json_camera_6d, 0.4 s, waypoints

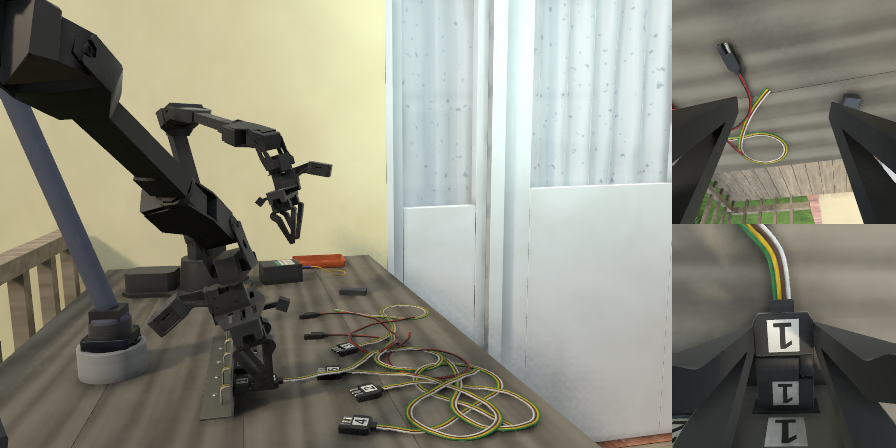R -95 201 700, 26 95 18, 20 13 -97, 32. L -86 24 1106, 26 96 11, 10 -15 98, 53. Camera 332, -2 -99 -14
{"right": {"position": [-0.095, 0.201, 0.700], "rotation": [0.943, -0.294, 0.156, 0.202, 0.132, -0.970], "gripper": 0.032}, "left": {"position": [-0.086, 0.024, 1.106], "rotation": [-0.959, 0.247, 0.136, 0.102, -0.145, 0.984], "gripper": 0.053}}

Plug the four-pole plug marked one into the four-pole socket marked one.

{"right": {"position": [-0.095, 0.201, 0.700], "rotation": [0.947, -0.291, 0.135, 0.181, 0.137, -0.974], "gripper": 0.022}, "left": {"position": [-0.086, 0.024, 1.106], "rotation": [-0.960, 0.247, 0.134, 0.101, -0.144, 0.984], "gripper": 0.053}}
